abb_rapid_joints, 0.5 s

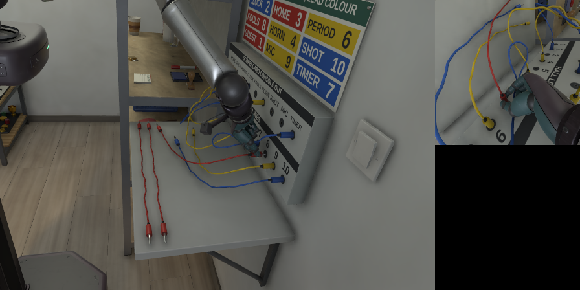R joints -8 80 -44 71 -76 -56 -7, 705 -120 152, 63 -29 -72, -3 92 -40, 1, tips 16 36 124, 16 60 126, 7 44 65, -10 41 57, -22 41 52. Torso joints 940. Base. Camera 350 -807 607, 28 81 -51, 96 -25 13
MoveAbsJ [-7.9,79.9,-44.3,70.8,-75.6,-55.7,-7.0], vmax, fine, tool0;
g_MoveTo 0.6;
Set_thumb [16.4,36.1,124.3];
Set_index [16.0,59.8,125.8];
Set_middle [6.7,43.6,64.5];
Set_ring [-9.7,41.5,57.4];
Set_little [-22.1,41.2,51.7];
Set_torso [940.3];
Set_base [0.0,0.0,0.0];

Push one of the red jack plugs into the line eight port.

MoveAbsJ [-8.9,78.0,-43.6,76.8,-73.5,-56.1,-12.0], vmax, fine, tool0;
g_MoveTo 12.3;
Set_thumb [15.0,28.1,124.6];
Set_index [14.8,65.8,125.2];
Set_middle [5.8,43.9,77.3];
Set_ring [-9.7,40.2,65.6];
Set_little [-21.2,39.7,57.1];
Set_base [0.1,0.0,0.0];
